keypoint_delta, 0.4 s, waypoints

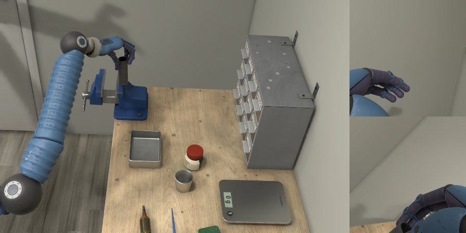R -125 968 1325, 35 90 26, 71 -43 56, 31, tips 15 21 145, 23 66 142, 6 68 142, -10 62 137. L -517 786 1517, 86 51 4, -12 28 -95, 116, tips 15 27 139, 23 -111 142, 6 -111 142, -11 -112 137. Camera 1204, 5 68 74, 100 -7 0

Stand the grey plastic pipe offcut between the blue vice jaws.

R453502530510494510488508494t502522499i498485495m500489496 L498499500501500499501500499
